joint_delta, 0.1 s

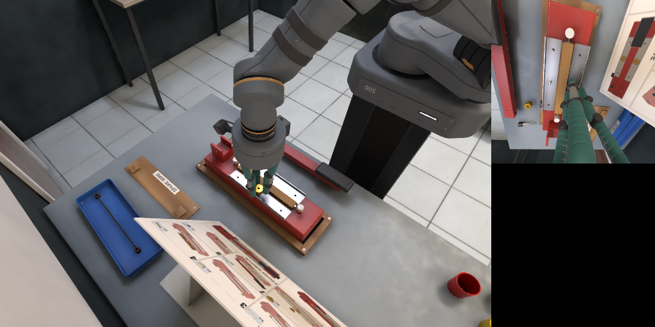R joints -66 103 49 93 -11 45 168, 451 -103 86, 0 1 -100, 60 80 0, 21. Torso joints 783. Base. Camera 724 129 665, -42 -42 -80, -68 74 -3

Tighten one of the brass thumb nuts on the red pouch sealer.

R501498500499498501500491 B500500500
